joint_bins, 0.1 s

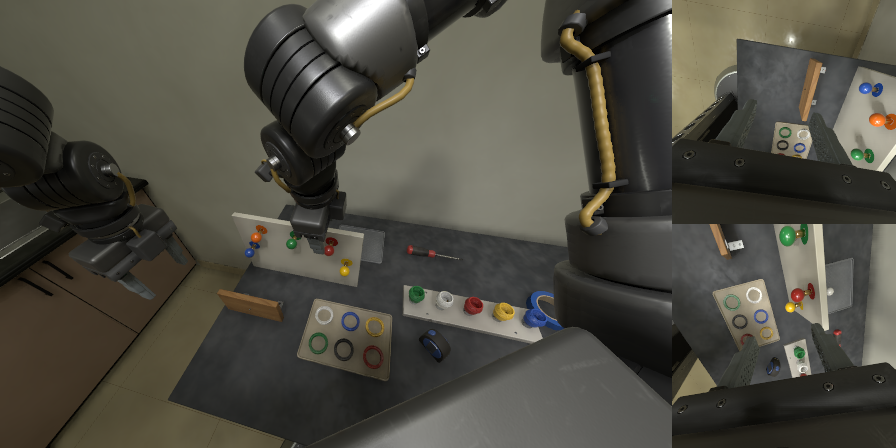R joints 140 6 -114 125 -61 23 -35, 420 -98 365, 22 -13 -97, 83 -50 26, 64. L joints 126 29 -111 123 -71 25 56, 441 199 330, 0 0 -100, 81 -59 0, 64. Torso joints 782. Base. Head -19 45. Camera 128 -26 681, 68 -23 -70, -32 -95 0

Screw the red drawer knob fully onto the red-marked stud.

done
